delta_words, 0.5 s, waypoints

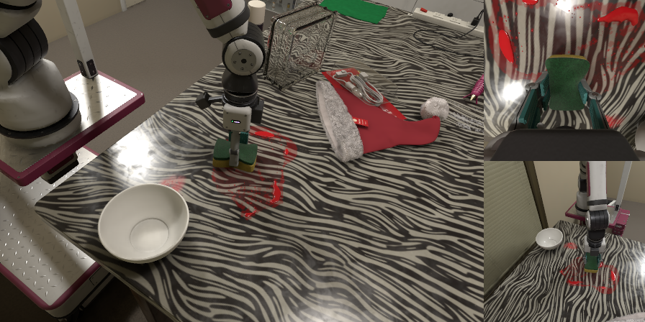R 27 518 487, 1 100 -1, -15 0 -99, 48. Camera 547, 6 75 66, 100 -8 0

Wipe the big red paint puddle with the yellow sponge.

R right 2 down 2 away 16 tipaway 0 close 1
